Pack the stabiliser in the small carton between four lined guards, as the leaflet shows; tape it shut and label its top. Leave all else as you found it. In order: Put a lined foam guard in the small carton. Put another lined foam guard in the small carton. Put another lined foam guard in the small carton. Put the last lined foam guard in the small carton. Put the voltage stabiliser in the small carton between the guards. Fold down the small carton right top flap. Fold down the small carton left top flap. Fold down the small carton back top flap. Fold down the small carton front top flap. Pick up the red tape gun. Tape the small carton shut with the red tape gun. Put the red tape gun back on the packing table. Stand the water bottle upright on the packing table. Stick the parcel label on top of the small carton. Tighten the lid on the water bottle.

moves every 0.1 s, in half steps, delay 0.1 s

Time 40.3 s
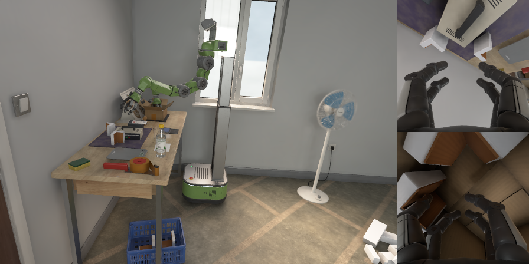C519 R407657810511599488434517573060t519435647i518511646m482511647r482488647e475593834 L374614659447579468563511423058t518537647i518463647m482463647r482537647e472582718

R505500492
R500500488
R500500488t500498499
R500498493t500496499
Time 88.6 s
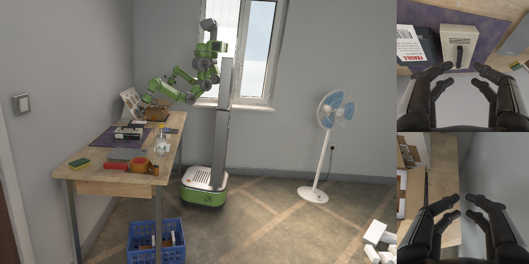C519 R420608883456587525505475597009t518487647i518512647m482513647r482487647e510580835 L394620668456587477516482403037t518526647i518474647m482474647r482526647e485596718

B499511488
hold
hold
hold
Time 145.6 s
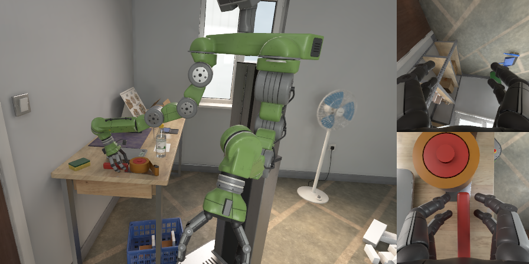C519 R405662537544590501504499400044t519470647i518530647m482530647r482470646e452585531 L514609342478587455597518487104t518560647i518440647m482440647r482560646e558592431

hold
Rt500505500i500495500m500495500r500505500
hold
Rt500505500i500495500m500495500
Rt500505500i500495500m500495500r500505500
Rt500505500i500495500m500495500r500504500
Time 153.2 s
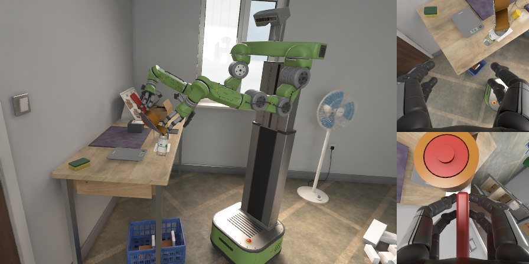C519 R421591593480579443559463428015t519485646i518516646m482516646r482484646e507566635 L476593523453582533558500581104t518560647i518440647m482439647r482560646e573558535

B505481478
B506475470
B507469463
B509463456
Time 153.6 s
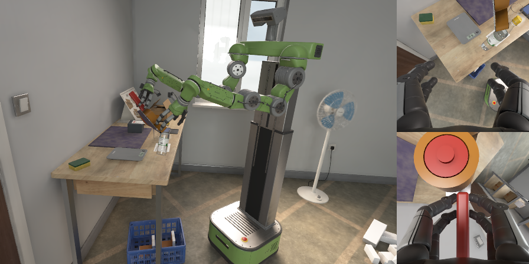C519 R415591606476580445555464425015t519485646i518516646m482516646r482484646e503566644 L466593533455582536563500578104t518560647i518440647m482439647r482560646e564558542

B510457450
B510453445
B511449439
B512445434
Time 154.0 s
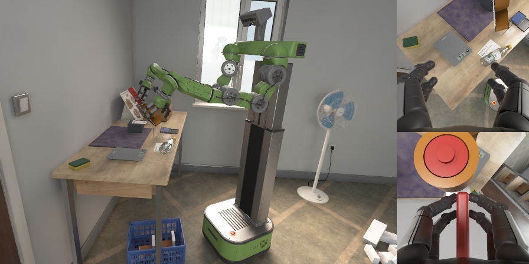C519 R402591647469580448544464418015t519485646i518516646m482516646r482484646e495566671 L442593567461582542573500568104t518560647i518440647m482439647r482560646e541558561

B512442431
B512439428
B513437426
B513436425
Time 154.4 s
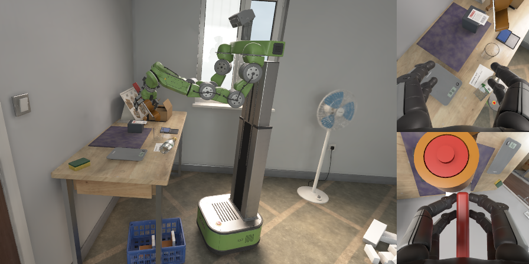C519 R395591704459580455527463411015t519485646i518516646m482516646r482484646e491566710 L418593618470582549585500552104t518560647i518440647m482439647r482560646e513558592

B513437424
B513437425
B513438426
B512439429
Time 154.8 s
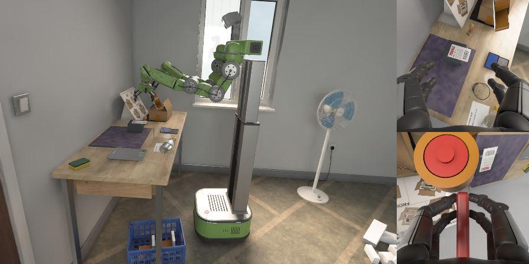C519 R400591769450580465506463407015t519485646i518516646m482516646r482484646e495566752 L404593680481582554595500532104t518560647i518440647m482439647r482560646e491558633

B512443432
B512446435
Ri500463480m500473488r500537479 B511450439
R503496495503500499500i500465480m500470485 B510453445
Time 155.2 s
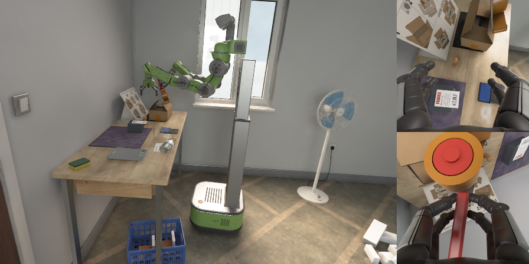C519 R417591825444579475487463408016t519485647i518517646m482515646r482483646e506566790 L403593737493582556599500513104t518560647i518440647m482439647r482560646e479558673

B509459451
B508465458
R504492490 B507471465
B506476472
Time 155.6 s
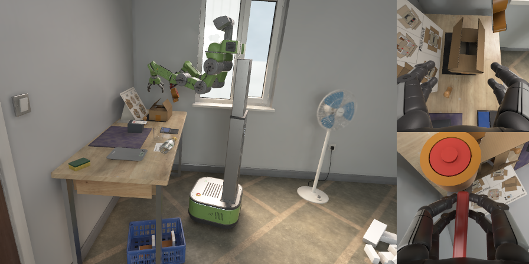C519 R437591864441579485474463411016t519486646i518517647m482515646r482484646e520567815 L410593779501582557600500498104t518560647i518440647m482439647r482560646e475558704

B505483480
B503490488
hold
hold
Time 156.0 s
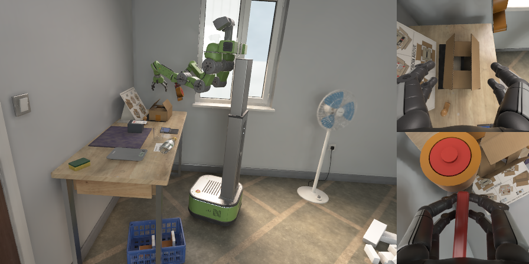C519 R447591879440579488468464412016t519486646i518517647m482515646r482484646e526567825 L415593796505582557600500491104t518560647i518440647m482439647r482560646e475558717

hold
hold
hold
hold
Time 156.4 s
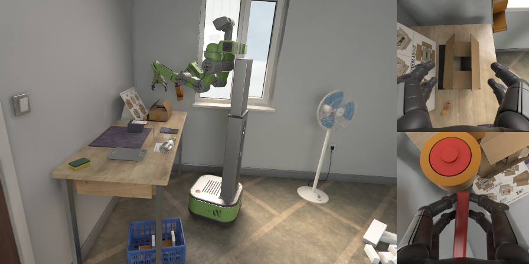C519 R447591878440580489468464412016t519486646i518517647m482515646r482484646e526567825 L414593795505582557600500491104t518560647i518440647m482439647r482560646e475558718

hold
hold
hold
R500494493502500501500 L502500494
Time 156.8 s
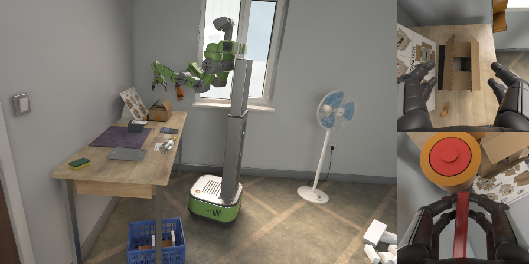C519 R447591879440580489468464413016t519486646i518517647m482515646r482484646e527567826 L415593796505582557600500491104t518560647i518440647m482439647r482560646e475558718

R484494488506498509500 L502520494
R465494480512494519500 L500544496
R443494471519490531500 L497566493
R426492463528488539500 L495576492
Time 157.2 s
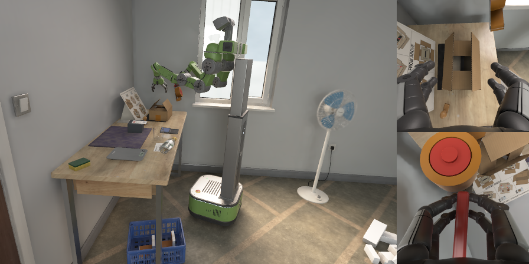C519 R441591876433574492474466409016t519486646i518517647m482515646r482484646e526572822 L414599796505582557600500491104t518560647i518440647m482439647r482560646e475562717

R420494459531488541500 L496568491
R424492459529490540500 L500550493
R442492468524494534500 L502526494
R460494477517498525500
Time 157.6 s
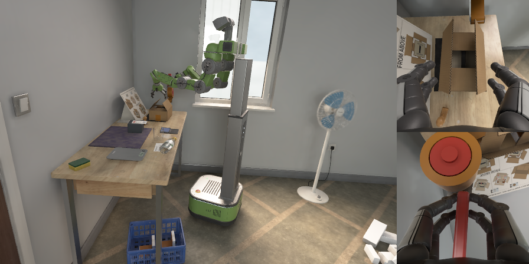C519 R426590870418557498488479403016t519486646i518517647m482515646r482484646e526580816 L413612795505582557600500491104t518560647i518440647m482439647r482560646e475566717

R481494488510500514500
hold
R502496497 L503496499501500498500
hold
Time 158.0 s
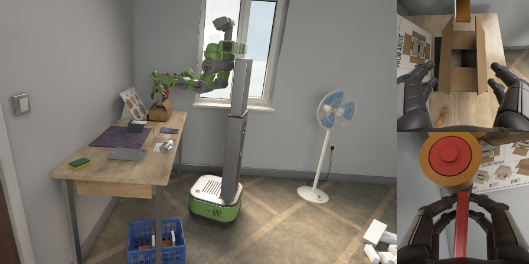C519 R420589868412547501491486401016t519486646i518517647m482515646r482483646e526584813 L413613795505582557600500491104t518560647i518440647m482439647r482560646e476567717

Ri500463479
R502494497502500501500
hold
L504498493
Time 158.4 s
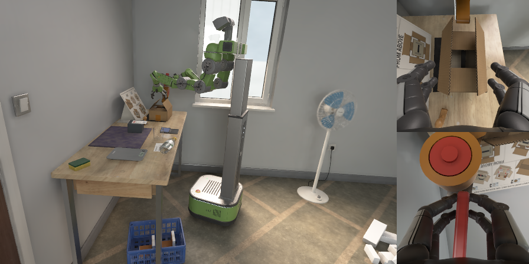C519 R420589868412547501491486401015t519486646i518517647m482515646r482483646e526584813 L413613795505582557600499491104t518560647i518440647m482439647r482560646e475566717

hold
hold
L502496497
hold
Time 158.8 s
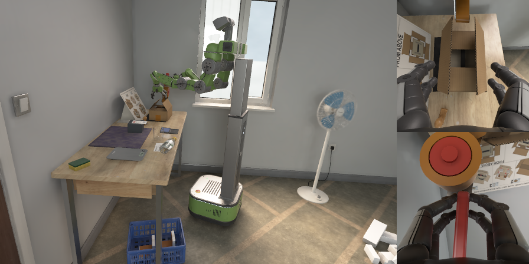C519 R420589868412547501491486401015t519486646i518517647m482515646r482483646e526584813 L413613794505582557600500491104t518560647i518440647m482439647r482560646e475567717

hold
R501518491e504496493 L503520495502498501500t500492500i500504499m500504499r500494500e501500498
R501542487500498500500e504496490 L504540493t500487500i500510499m500510499r500488500e504510498
R501558484 L504544493t500488500i500511500m500511500r500487500e500516500
R500558486 L503538495i500513500m500512500r500487500
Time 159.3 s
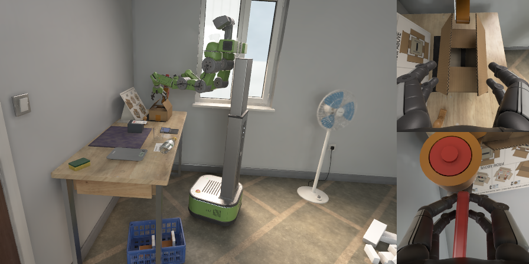C519 R420594867412547501492486401015t519486646i518517647m482515646r482483646e527584812 L414617794505582558600500492093t518553647i518444646m482444646r482555646e476567716

R500548486496500502500 L502532497i500513500m500513500r500487500
R501532484489500502500 L502530497t500498500i500512500m500512500r500488500
R502518478477500502500 L503532495t500495500i500505500m500498500r500502500
R500504474467500503500 L503532495t500492500i500505500
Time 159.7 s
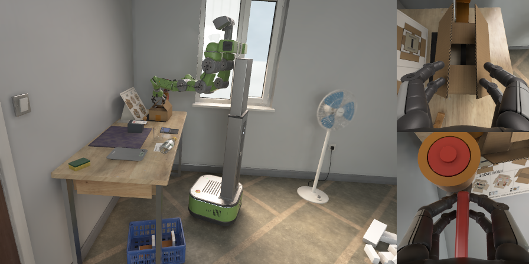C519 R419605864411546499492483402015t519486646i518517647m482516647r482485646e529588810 L414624794505582558600500492071t518546647i518459646m482458646r482541646e476570716

R499494476470500502500t500524487i500463478m500466483r500530482 L502530497t500492500
R498486480476498501500m500464482r500527485 L502530497t500499500i500505500m500508500r500491500
R500472486t501524488m500462480r500525486 L503530495t500499500i500508499m500515500r500484500
R499458490493500503500r500524487 L503530495
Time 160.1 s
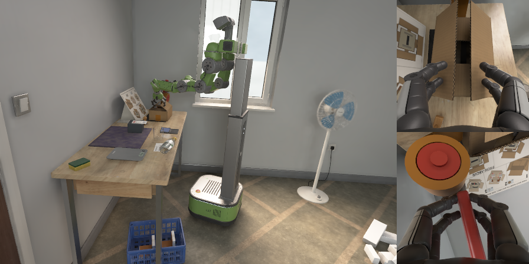C519 R419605861411544491493466406016t517485645i518517647m482521649r482490643e528588810 L414630794504581558600500492059t518538647i518464646m482452646r482547646e476572716

R501456491499500502500 L503528495t500495500i500508499m500516499r500484499
R501460491503500499500 L503526495t500493499i500508499m500516498r500483498
R500464493510500499500 L504522493t500492499i500507499m500517498r500482498
R498468492514498500500m500461479r500524488 Lt500501500i500492501m500501500r500499500
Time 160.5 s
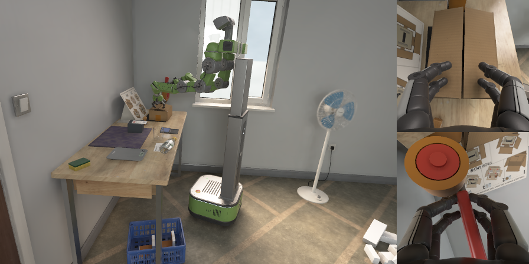C519 R419597860411545492492468406016t517485646i518517647m482521649r482489643e528586810 L414634794504581558600500492046t518535646i518473645m482464646r482536646e476573716

R498472480514498500500m500459477 Lt500503501
R500476469510500499500 L505510496498500499500m500494502r500507502
R500486460507500500500m500462479r500527486 Lm500493502r500508502
R497492456507500500500m500463480 Lm500492502r500509502
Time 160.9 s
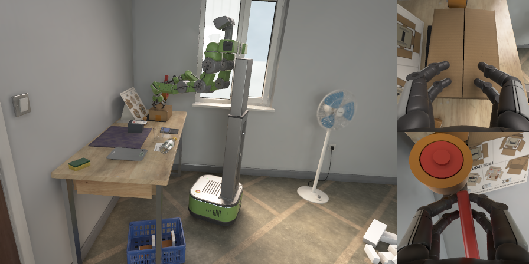C519 R419593857411546497492479403016t518485646i518516647m482519648r482487644e528586807 L413635794504582558600500492053t518535647i518466646m482469645r482531645e476574716

R496498450510500499500 Lm500492502
R496496446514500500500t501525488r500525487 Lr500509501
R496498443514498500500 Lr500508501
R497500441513498499500 Lm500494501
